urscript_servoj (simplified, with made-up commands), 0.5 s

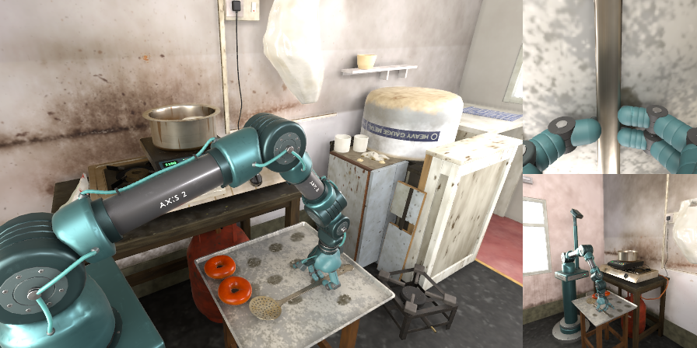R joints 8 70 79 -5 30 -87, 677 -68 569, 2 8 -100, 15 99 8, 13, tips 0 -17 126, 35 96 134, 12 14 130, -12 14 130, -35 94 136. Camera 50 -498 1305, 59 69 -42, 76 -65 -1
servoj([0.1435, 1.2259, 1.3789, -0.0890, 0.5292, -1.5163])
rq_move(229)
set_thumb([0.000, -0.017, 0.126])
set_index([0.035, 0.096, 0.134])
set_middle([0.012, 0.014, 0.130])
set_ring([-0.012, 0.014, 0.130])
set_little([-0.035, 0.094, 0.136])

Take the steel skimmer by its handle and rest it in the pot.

servoj([0.1455, 1.2127, 1.3919, -0.0930, 0.5310, -1.5135])
rq_move(237)
set_thumb([0.000, -0.015, 0.127])
set_index([0.035, 0.095, 0.135])
set_middle([0.012, 0.013, 0.129])
set_ring([-0.012, 0.011, 0.129])
set_little([-0.035, 0.095, 0.135])
